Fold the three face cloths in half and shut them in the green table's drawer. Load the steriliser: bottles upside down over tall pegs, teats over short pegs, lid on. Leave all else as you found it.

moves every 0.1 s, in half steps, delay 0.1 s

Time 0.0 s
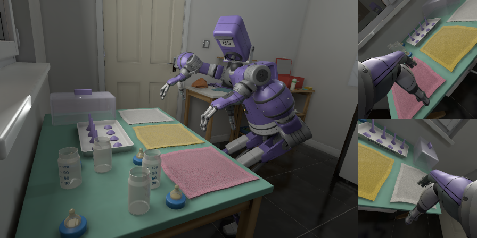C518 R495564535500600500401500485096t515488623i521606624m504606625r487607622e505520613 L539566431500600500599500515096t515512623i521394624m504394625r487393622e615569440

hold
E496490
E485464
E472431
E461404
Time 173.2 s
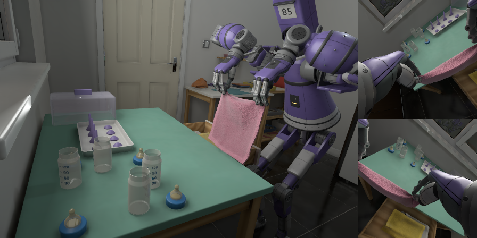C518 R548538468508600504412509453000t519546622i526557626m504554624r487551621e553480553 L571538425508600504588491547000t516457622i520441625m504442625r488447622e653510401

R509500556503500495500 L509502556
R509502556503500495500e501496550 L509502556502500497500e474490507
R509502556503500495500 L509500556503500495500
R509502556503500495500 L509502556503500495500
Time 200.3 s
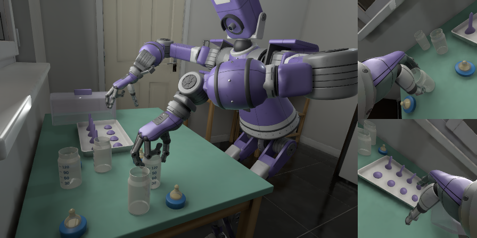C518 R442563474500600500412500452096t515488623i523604625m507607625r490541566e478500559 L486574377500600500588500548049t515486625i524420626m506422625r490460566e575509358

Lt502469492i499516497m499515496r500500497
Lt502474494i499514498m499513497r500500497
Lt501476495m500513497r500500497
Lt502480496i499511499m500511498r500500497
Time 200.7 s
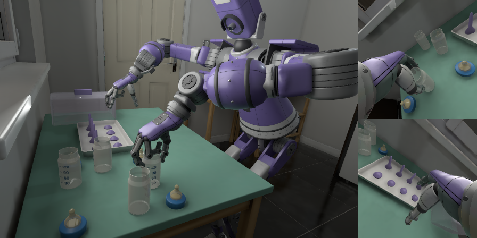C518 R442563474500600500412500452096t515488623i523604625m507607625r490541566e478500559 L486574377500600500588500548043t515482624i524423625m506424625r490460562e575509358

Lt501483497i499509499m500509498r500500497
Lt501487498i499507499m500507499r500499497
Rt500501500m500499500 L502496501t501488498i499506499m500506499r500499497
R503496495495504492500 L502474504t501486498i499507499m500507499
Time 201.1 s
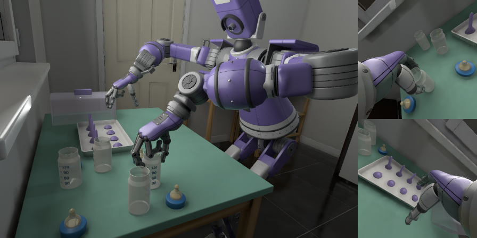C518 R442563474500600500412500452096t515488623i523604625m507607625r490541566e478500559 L486574377500600500588500548044t515483624i524423625m506424625r490459558e575509358

R508490491491510485500t500501500i500501500m500498500 L501452506501498498500t501484497i499508499m500508498r500499498
R510486488488514478500 L501448510511494498500t501483497i499509499m500509498
R513486487488516475500t500501501i500499500m500498500 L501454513523490498500r500498499
R513484484486516474500 L502458516529486500500
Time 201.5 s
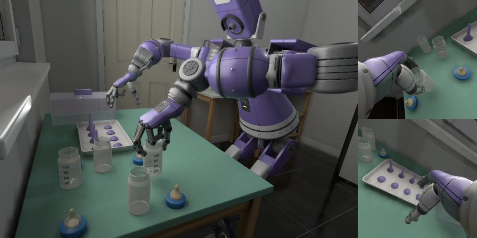C518 R444561472513599492409509459096t515489623i523604625m507605625r490541566e478500559 L486565379501600506586496550044t515483624i523423625m506424625r490458556e576506358

R513484484484516473500t500502501i500498500m500498500 L502462518530482498500
R514486485486516474500 L501466520531482496500
R513488487486516474500t500503500i501499500m500498500 L499468521533484497500e503488499
R513486487486516474500t500505501i500497501m500497500r500500499 L500470522533484497500
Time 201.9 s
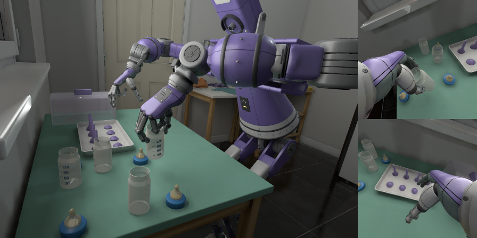C518 R448557468530593479408523469096t515491624i523602625m507603625r490541566e478499558 L487557384500596529579482559044t515483624i523423625m506424625r490457556e578504358

R514486485484516473500t500502500i500498500r500499500 L499470523533482497500
R514486485486516474500i500499500 L499476523532482499500
R514486485486516474500 L498482525533482497500
R514488485486516474500t500501500i500499500m500499500 L497486527533484497500
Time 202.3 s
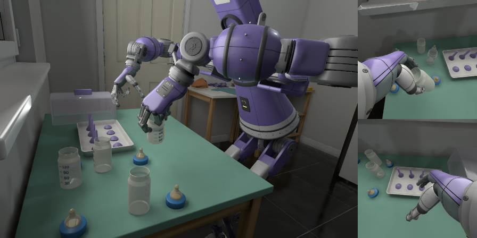C518 R451554464544582465411538477091t515494624i524600625m507600625r490540566e478500559 L486550390496586551571466562044t515483624i523423625m506424625r490457556e579503358

R514488485484516473500t500502500i500498500m500498500 L498490529533484497500
R514486485484516473500t500505501i500497500m500497500r500501499e502500501 L498492529530482498500
R516488486486516474500t500502500r500501500 L496492528530482498500
R516488486486516474500t500504500i500498500m500498500 L496492528533484497500
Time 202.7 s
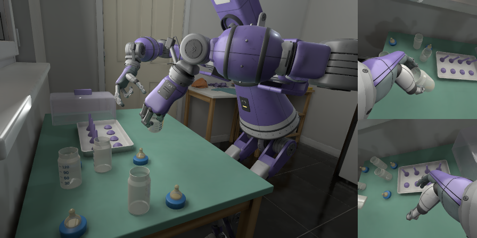C518 R455550460554567450417554483085t515497625i524597625m506598625r490540566e478501559 L485547397489572569562450561044t515483624i523423625m506424625r490457556e579504357

R516488486486516474500t500507501i500496501m500496501r500500498 L498492529534484498500
R516488486486516474500t500501500i500499500m500498500r500499500 L498492529532484499500
R517488485484516473500i500499500m500498500r500500501 L498492532533482497500e508506498
R517488485483516475500t500501500i500499500r500500501 L498492532533482497500e508506498
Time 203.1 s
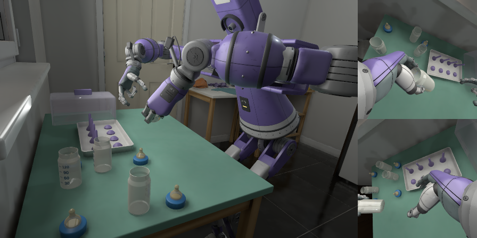C518 R459547457559550436428567486078t515501625i523594626m506595625r490540565e479503561 L484545404480553583553435554044t515483624i523423625m506424625r490457556e580507357

R517488485486516474500t500500499m500499500e507506507 L496492531532484499500e511508498
R517488485486516474500t500502500m500498500e504502505 L496492531532484499500
R517488485484516473500t500506500i500496500m500495500r500500498 L498492532533482497500
R519490486486516474500t500501500i500501500m500499500r500500501 L498494532531482496500
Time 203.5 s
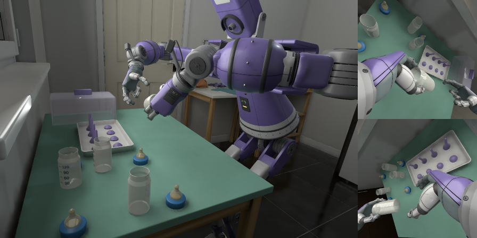C518 R463544453558530424440579485077t515502625i523593626m506593625r490540566e480504562 L483542412470532590546422543044t515483624i523423625m506424625r490457556e582508357

R519488486486516474500t500506500i500498500m500498500r500500499 L498492532533484497500
R518488483484516473500t500498500r500500501 L498494532533484497500
R518490483486516474500t500499500i500499500 L498494529532482499500
R515490488487512480500i500499500 L497494527524486499500
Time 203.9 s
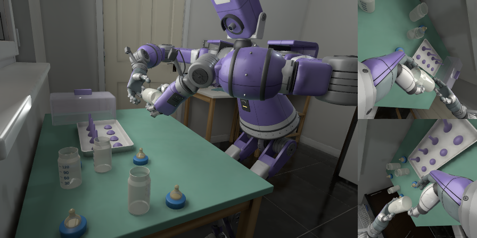C518 R467540449552510415455588482071t515505625i523591626m506591625r490540565e481507564 L482540419458510590539412528044t515483624i523423625m506424625r490457556e583511357

R513492492491508485500 L499494523520490499500
R506496494495506492500 L500496514
R501500498498502496500
R500500500 Lt502484498
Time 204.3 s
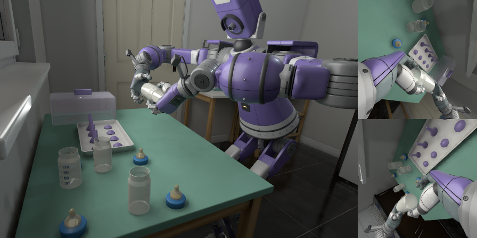C518 R468539447547500412462590480072t515504625i523590626m506590625r490540566e481508565 L482539423452500588537409520044t515483624i523423625m506424625r490457556e583512357

hold
R501500498
R507500490
R512500482
